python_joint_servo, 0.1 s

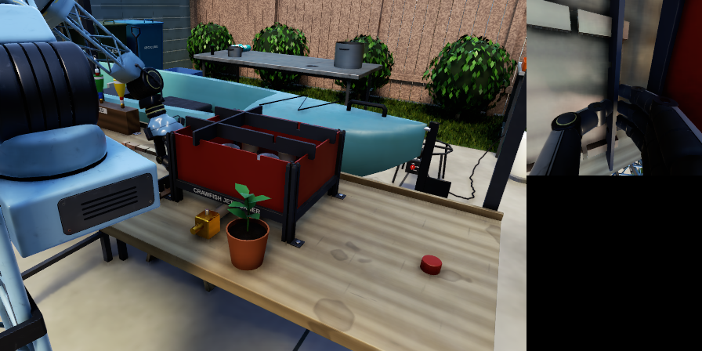R joints -86 63 -50 112 38 42 93, 493 336 50, 9 -39 -92, 22 -89 40, 2, tips 0 -13 174, 30 12 177, 0 12 177, -30 12 177. Torso joints 669. Base. Camera -97 -614 544, 65 63 -42, 71 -71 3
arm.servo_j([-1.495, 1.093, -0.869, 1.946, 0.663, 0.726, 1.626])
arm.gripper.move(0.002)
arm.move_thumb(0.000, -0.013, 0.174)
arm.move_index(0.030, 0.012, 0.177)
arm.move_middle(0.000, 0.012, 0.177)
arm.move_ring(-0.030, 0.012, 0.177)
torso.move(0.669)
base.move(0.000, 0.000, 0.000)

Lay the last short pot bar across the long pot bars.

arm.servo_j([-1.498, 1.089, -0.873, 1.949, 0.660, 0.729, 1.628])
arm.gripper.move(0.000)
arm.move_thumb(0.000, 0.012, 0.161)
arm.move_index(0.030, -0.003, 0.171)
arm.move_middle(0.000, -0.003, 0.171)
arm.move_ring(-0.030, -0.003, 0.171)
